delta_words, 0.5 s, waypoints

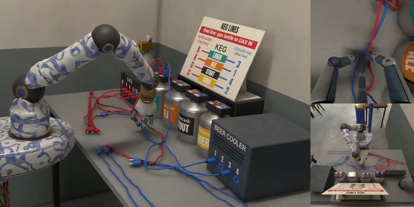R -11 677 1642, -7 91 41, 99 0 16, 23, tips 0 -19 147, 17 9 147, -17 10 146. Base. Camera 1478, 2 33 94, 100 -6 0

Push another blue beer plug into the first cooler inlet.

R down 18 tipaway 0t500500500i500500500m500500500 B500500500
